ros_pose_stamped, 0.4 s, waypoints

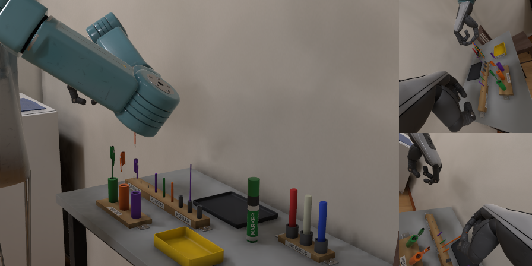R 430 -9 1045, 10 5 -99, 88 46 11, 0, tips 18 38 106, 19 51 108, 6 44 65. L 412 215 1007, 7 -8 -99, -66 75 -11, 5, tips 18 -32 106, 18 -61 108, 6 -43 74. Base. Camera -284 -1341 1384, 54 80 -26, 83 -55 1
right_pose: {position: {x: 0.4300, y: -0.0089, z: 1.0447}, orientation: {x: 0.517, y: 0.854, z: 0.047, w: 0.029}}
right_gripper: {position: 0.0000}
right_thumb: {thumb_x: 0.0175, thumb_y: 0.0379, thumb_z: 0.1057}
right_index: {index_x: 0.0191, index_y: 0.0514, index_z: 0.1078}
right_middle: {middle_x: 0.0064, middle_y: 0.0437, middle_z: 0.0646}
left_pose: {position: {x: 0.4121, y: 0.2152, z: 1.0065}, orientation: {x: -0.353, y: 0.934, z: -0.050, w: 0.020}}
left_gripper: {position: 0.0049}
left_thumb: {thumb_x: 0.0176, thumb_y: -0.0325, thumb_z: 0.1063}
left_index: {index_x: 0.0181, index_y: -0.0615, index_z: 0.1082}
left_middle: {middle_x: 0.0058, middle_y: -0.0431, middle_z: 0.0743}
base: {forward: 0.0000, left: 0.0000, turn_left: 0.000}

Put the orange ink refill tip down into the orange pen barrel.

right_pose: {position: {x: 0.4042, y: 0.0101, z: 1.0445}, orientation: {x: 0.516, y: 0.855, z: 0.043, w: 0.027}}
right_thumb: {thumb_x: 0.0183, thumb_y: 0.0414, thumb_z: 0.1041}
right_index: {index_x: 0.0202, index_y: 0.0481, index_z: 0.1057}
right_middle: {middle_x: 0.0063, middle_y: 0.0437, middle_z: 0.0645}
left_pose: {position: {x: 0.4124, y: 0.2151, z: 1.0068}, orientation: {x: -0.353, y: 0.934, z: -0.050, w: 0.020}}
left_thumb: {thumb_x: 0.0178, thumb_y: -0.0325, thumb_z: 0.1062}
left_index: {index_x: 0.0180, index_y: -0.0609, index_z: 0.1081}
left_middle: {middle_x: 0.0057, middle_y: -0.0432, middle_z: 0.0745}
base: {forward: -0.0001, left: 0.0002, turn_left: 0.000}
